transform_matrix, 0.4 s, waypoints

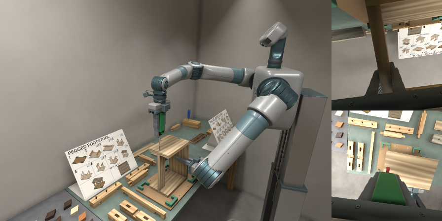R 597 216 403, 0 1 -100, -34 -94 -1, 42. L 534 28 149, 94 -35 1, 35 94 0, 18. Base. Camera 305 1106 823, 27 -91 -31, -96 -28 1
right matrix: 0.941 -0.337 0.005 0.597 -0.337 -0.941 0.006 0.216 0.003 -0.007 -1.000 0.403; gripper: 0.042
left matrix: 0.005 0.353 0.936 0.534 -0.002 0.936 -0.353 0.028 -1.000 0.000 0.005 0.149; gripper: 0.018
base: 0.000 0.000 0.000

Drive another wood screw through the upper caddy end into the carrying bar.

right matrix: 0.937 -0.348 0.011 0.598 -0.348 -0.938 -0.009 0.216 0.013 0.005 -1.000 0.393; gripper: 0.032
left matrix: 0.001 0.358 0.934 0.534 -0.007 0.934 -0.358 0.028 -1.000 -0.006 0.003 0.150; gripper: 0.000
